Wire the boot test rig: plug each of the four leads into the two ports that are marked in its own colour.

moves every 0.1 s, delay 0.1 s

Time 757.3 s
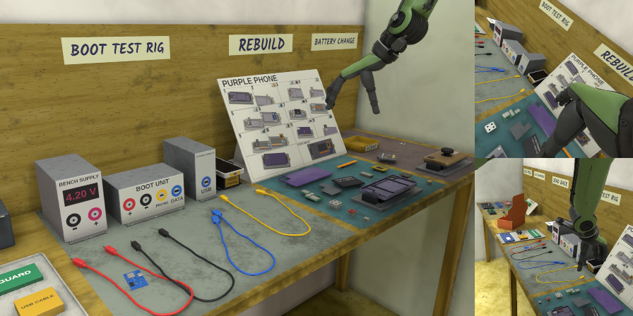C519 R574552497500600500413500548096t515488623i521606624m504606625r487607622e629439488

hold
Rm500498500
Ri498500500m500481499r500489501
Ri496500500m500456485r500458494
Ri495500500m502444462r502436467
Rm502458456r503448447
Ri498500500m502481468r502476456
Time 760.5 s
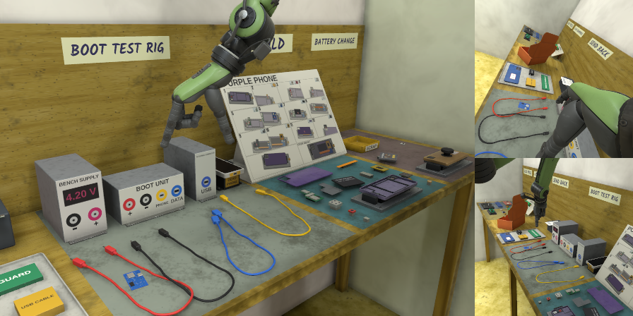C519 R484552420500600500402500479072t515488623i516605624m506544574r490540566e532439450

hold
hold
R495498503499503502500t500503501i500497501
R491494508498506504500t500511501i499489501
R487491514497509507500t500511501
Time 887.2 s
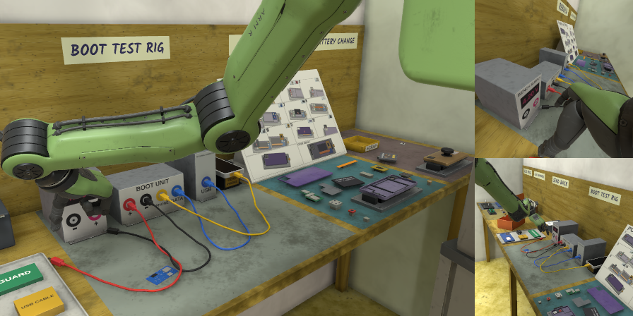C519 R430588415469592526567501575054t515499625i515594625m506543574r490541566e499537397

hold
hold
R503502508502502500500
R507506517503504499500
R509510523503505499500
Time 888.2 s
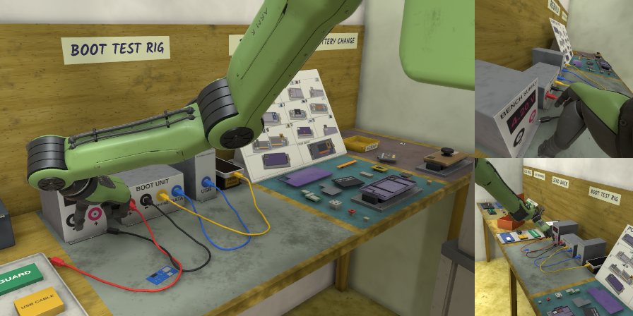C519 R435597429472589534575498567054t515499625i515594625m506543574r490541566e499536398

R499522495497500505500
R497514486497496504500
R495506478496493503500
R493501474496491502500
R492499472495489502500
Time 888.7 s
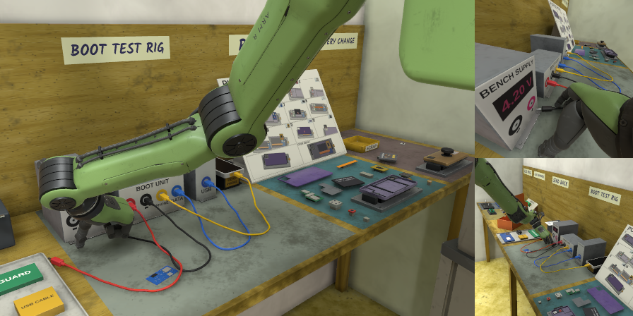C519 R434605425465589529572506569054t515499625i515594625m506543574r490541566e501538396

R492499471495489502500
R492498472495489502500
R494495474496490502500
R503491480498492498500
R513487485501494494500
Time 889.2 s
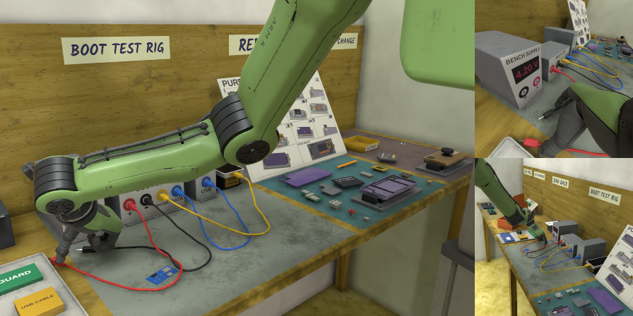C519 R430604410458590514558514580054t515499625i515594625m506543574r490541566e506541395

R516488486501493492500
R514491486500493493500
R508496490500495495500
R503499496
hold
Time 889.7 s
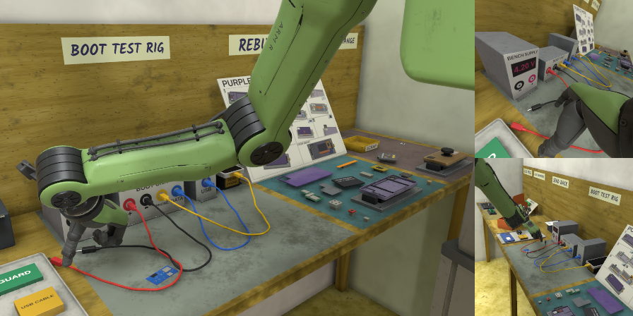C519 R437599403466594510549508587054t515499625i515594625m506543574r490541566e510542397

hold
hold
hold
hold
hold
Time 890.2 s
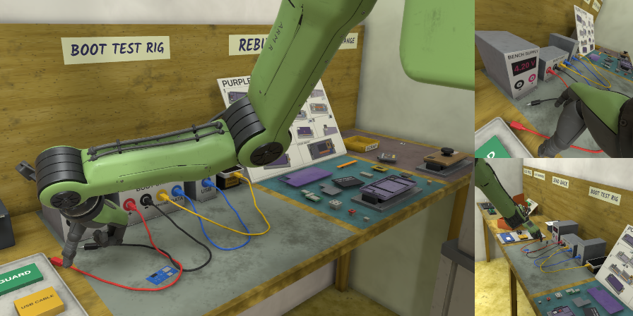C519 R437599403467594510549508587054t515499625i515594625m506543574r490541566e510542397

hold
hold
hold
hold
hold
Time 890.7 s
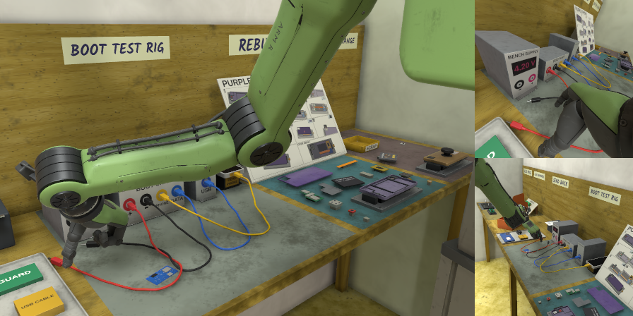C519 R437599403467594510549508587054t515499625i515594625m506543574r490541566e510542397

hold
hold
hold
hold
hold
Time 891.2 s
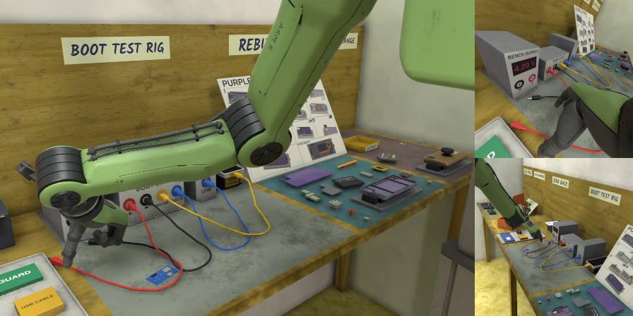C519 R437599403467594510549508587054t515499625i515594625m506543574r490541566e510542397

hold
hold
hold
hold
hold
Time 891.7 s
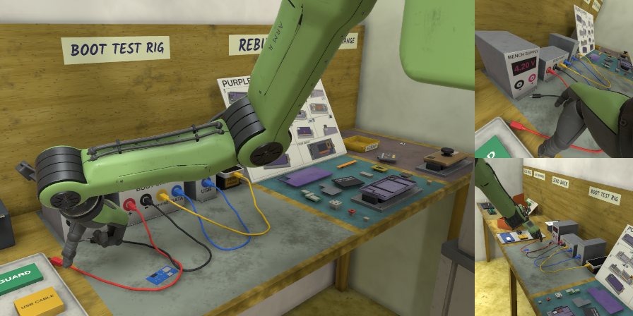C519 R437599403467594510549508587054t515499625i515594625m506543574r490541566e510542397

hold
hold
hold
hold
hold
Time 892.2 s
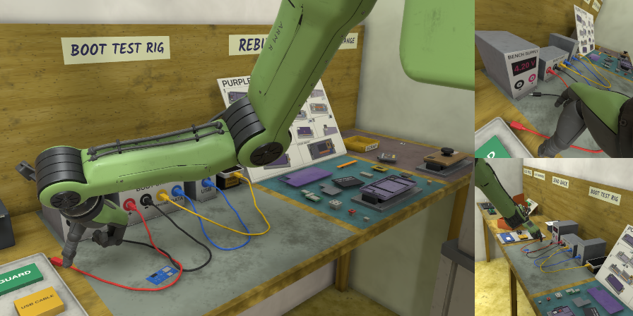C519 R437599403467594510549508587054t515499625i515594625m506543574r490541566e510542397

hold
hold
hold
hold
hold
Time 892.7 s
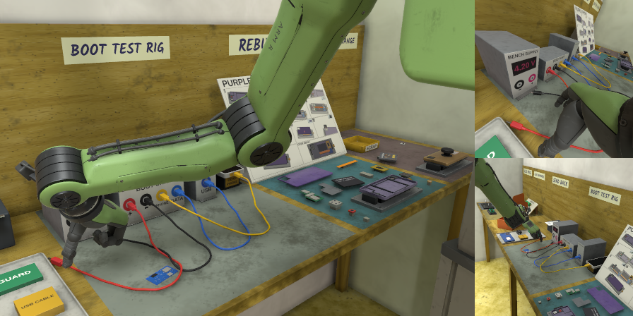C519 R437599403467594510549508587054t515499625i515594625m506543574r490541566e510542397

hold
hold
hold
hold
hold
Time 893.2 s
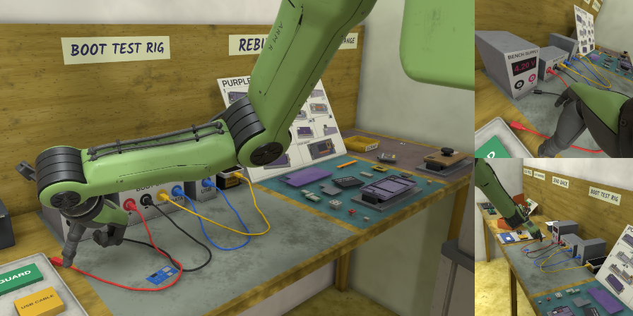C519 R437599403467594510549508587054t515499625i515594625m506543574r490541566e510542397

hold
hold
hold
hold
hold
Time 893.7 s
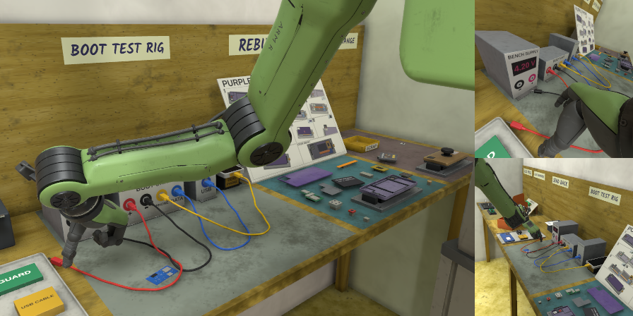C519 R437599403467594510549508587054t515499625i515594625m506543574r490541566e510542397

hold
R501499504501500500500t500504500i500495499
R502499508502499500500t500508496i500488488
R503499510502499500500t500511489i500488486
R503499510502499500500t501512483i501489484
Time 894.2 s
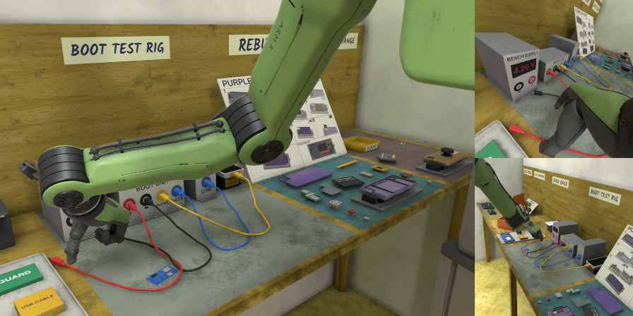C519 R437599405467594512549507587043t515505623i515584620m506543574r490541566e510542398

R503499510502500500500t500509486i501490492
R502498510502500500500t501511491i502490496
R502498510502499500500t501511497i501490499
R503499510502499500500t501510499i500495500
R503499510502499500500t501509500i500495500
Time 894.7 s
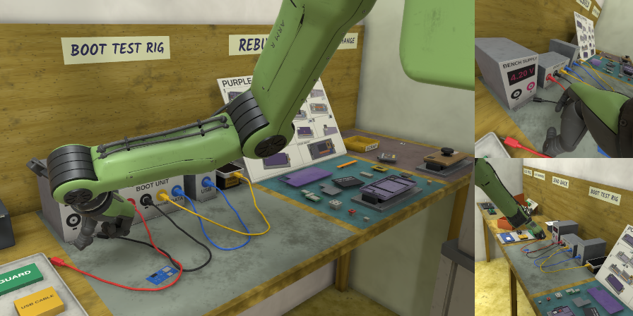C519 R438598411466593515548503588018t517523607i517569608m506543574r490541566e511540401

R503498511502499500500i501496500
R502498510502499500500t500497500i501497499
R502498510502500500500t499498498i501494498m500500498r500500499
R502498510502500500500t500501499i500499500m500500501r500500501
R503498511502499500500t500503500m500500501
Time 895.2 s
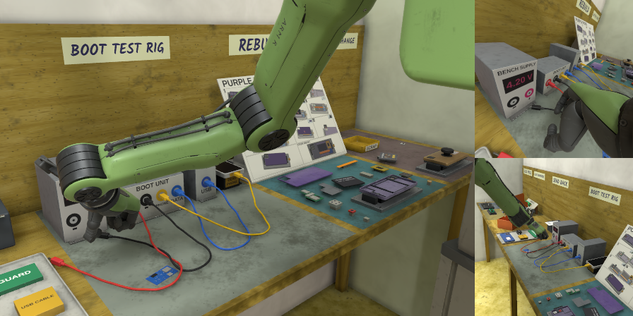C519 R439598417466592519547499588010t517527606i518562607m506543573r490541565e513538405

R503498510502499499500
R502498510502499499500t500502499i500496499m500500499r500500499
R502498510502499500500t501501500i499500500m500501500r500499500
R503497510502499500500t500503499i500497499m500500499r500500499
R503497510502499500500t500500501i500502501m500500501r500500501
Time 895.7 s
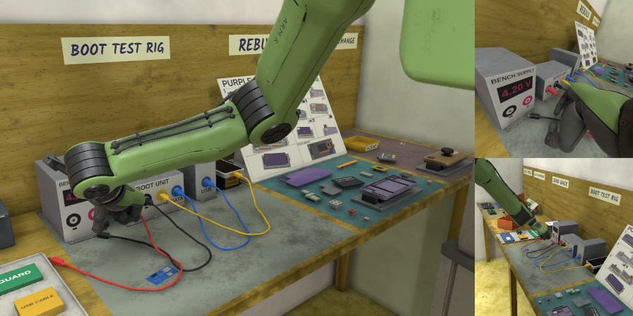C519 R441597422466592522545495589007t518530606i518562607m506544574r490540566e514536408

R502497510502499500500
R502497510502499500500
R502497509502499500500
R501498506
hold
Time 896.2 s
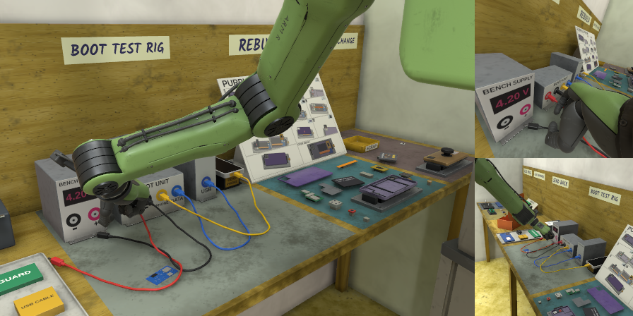C519 R441595427466591524543492590008t517530606i518563608m506543575r490541567e515534411

hold
hold
R497507503499499501500
R494515506497499502500
R491522509496499504500
R490525509496499504500
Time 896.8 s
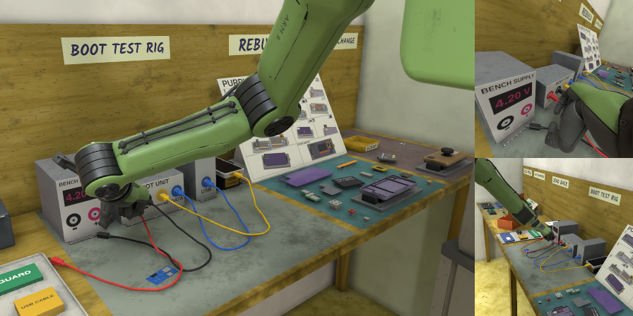C519 R440600429464591522543495590008t517530606i518563608m506543575r490541567e514535409

R494524509496501502500
R497521507497502500500
R499517504497501499500
R499513502498500498500
R499508500499500498500
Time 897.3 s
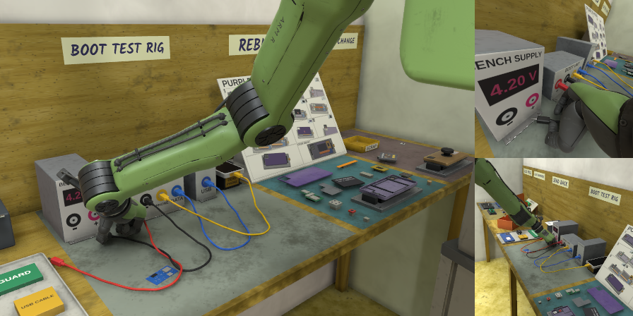C519 R437610432462591517544501590007t517530606i518563608m506543575r490541567e511537405

hold
Rt500504500i500496500
hold
hold
Rt500503501i500496501
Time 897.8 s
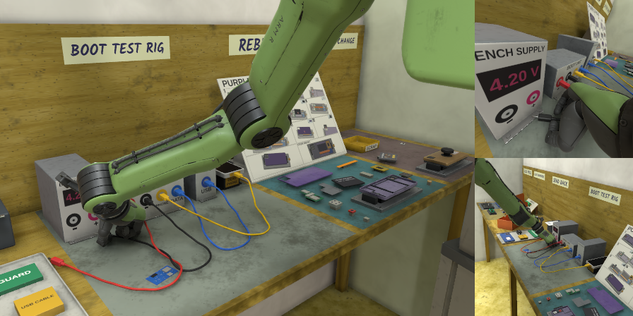C519 R437611432464592516544501590003t518533606i518560607m506543575r490541567e510537404

hold
Rt499499501i500496501
Rt499496500i500496501
Ri500496501
Ri500496501
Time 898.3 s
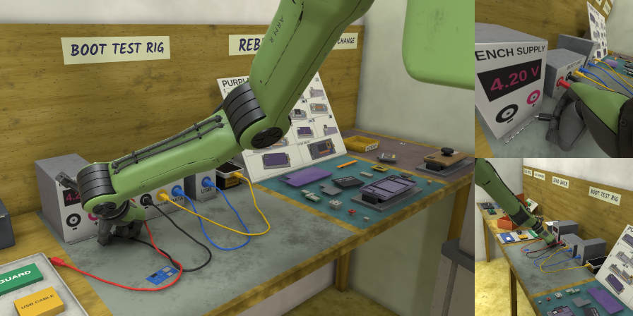C519 R437611432464592517544501590000t518534606i519556607m506543575r490541567e510537404

Ri500496501
hold
Rt500501500i500500501r500500499
Rt500504499i500498499m500500498r500500498
Rt500506498i501496497m500500497r500500497
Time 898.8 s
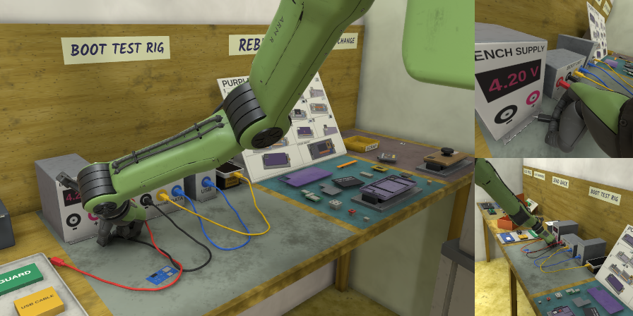C519 R437611432464592517544501590001t518532605i519553607m506543574r490541566e510537404

Rt500506498i501495497m500500497r500500497
Ri501494498m500500497r500500497
Rt500505498m500500497r500500497
Rm500500497r500500497
hold
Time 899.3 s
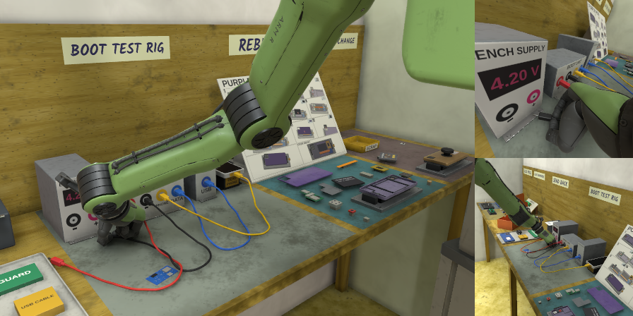C519 R437611432464592516544501590000t518535606i519553607m507543570r490541562e510537404

R500502501i501493497m500500497r500501497
R500501501
R500500501
Rt500506497m500500497r500501498
R500497497
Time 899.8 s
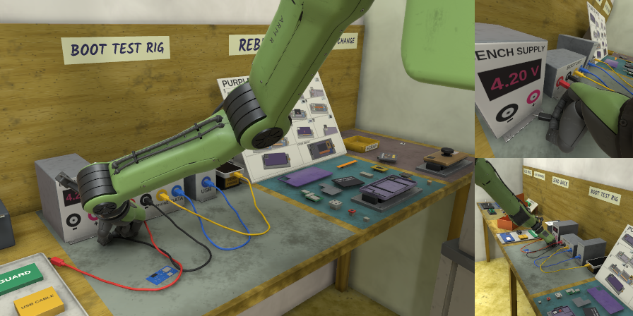C519 R437611432464592516544501590000t518535606i519553607m507543566r490542558e510537404

R499490491501499500500
R501485488501501499500i501493497m500501498r500501499
R505485490502506498500t501504498i501496498
R505488491502511497500t500502499i500497499m500501500
R498490488500514498500t500503499m500500502r500499502
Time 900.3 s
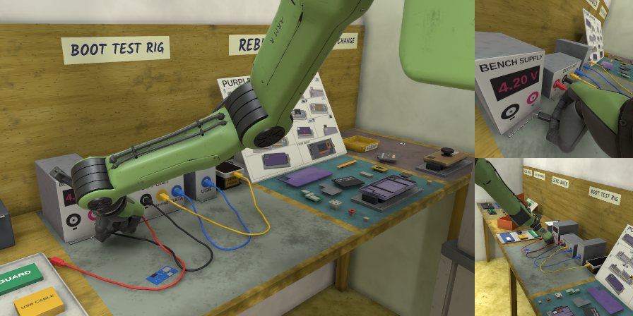C519 R438606428466592519546499589000t518535606i519551607m507544563r490543556e511537405

R490490484499514500500m500500503
R485489482498514501500r500499502
R482490483497513503500
R481493486497512504500
R483496492498511504500
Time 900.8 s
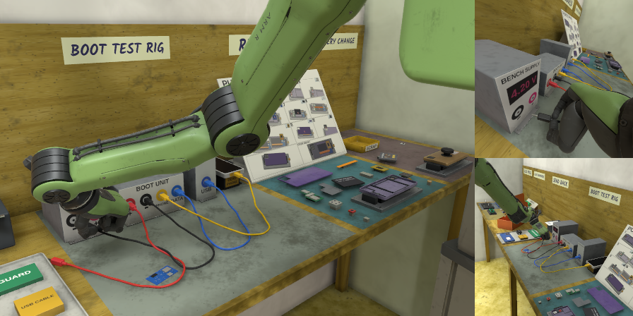C519 R432600420470592524568503573000t517535606i519551608m507544566r490542558e498538394

R489499497498510502500
R495501500499507501500
hold
R500500500
hold
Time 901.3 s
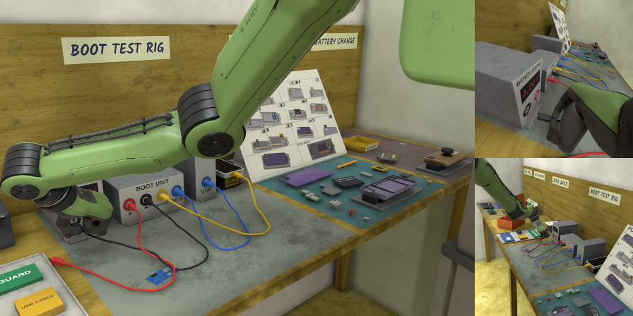C519 R428600418471592526576506564000t517535606i519551608m507544566r490542558e493537391

hold
R499500502500502500500
R498500504500505501500
R497500505501507502500
R497500503500506501500
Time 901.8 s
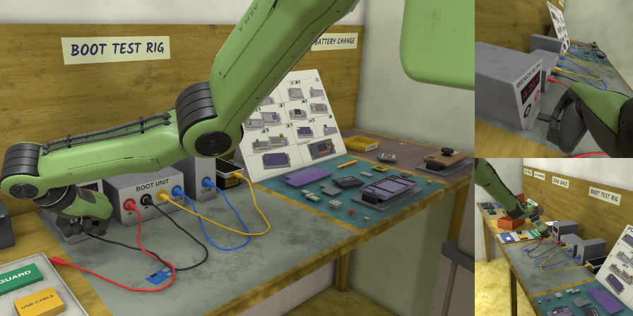C519 R427600419471592527578506562000t517535606i519551608m507544566r490542558e492536390

R498500502500504501500
R498499502
R498499504
R496499505
hold
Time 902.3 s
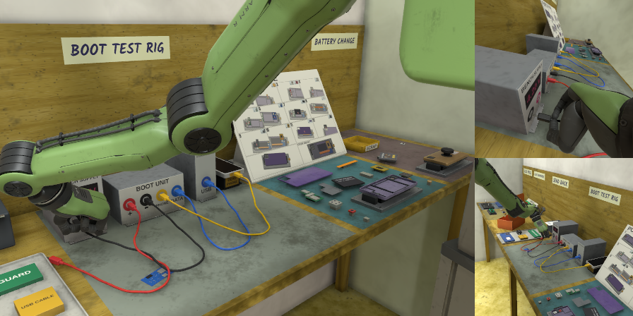C519 R426600421471591529582508557000t517535606i519551608m507544566r490542558e489535389

Ri501496498m500500501r500500501
Rt501504498
Rt501505498i501495498m500500499r500500499
Rt502506498i501495497m500500498r500501498
R499500501t502507497i501494496
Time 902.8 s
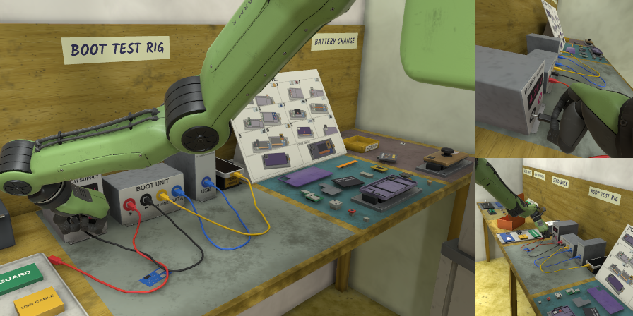C519 R426600422471591529582508557000t516535606i520551608m507544566r490542558e488534389

Ri501493496m500501498r500501498
Rt502507497
hold
hold
R499500500500500500500t502505498i501495497
